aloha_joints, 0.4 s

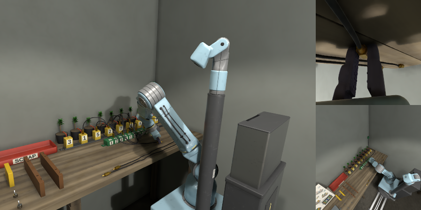R joints -49 36 -65 119 -12 61 84, 433 -79 15, -23 -44 -87, 88 -47 0, 13. Torso joints 327. Base. Camera -342 725 510, 68 -69 -23, -70 -71 5
[-0.847, 0.632, -1.141, 2.080, -0.207, 1.057, 1.472, 0.18, 0.327, 0.000, 0.000, 0.000]

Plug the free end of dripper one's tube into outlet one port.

[-0.902, 0.578, -1.198, 2.045, -0.257, 1.132, 1.473, 0.00, 0.327, 0.000, 0.000, 0.000]
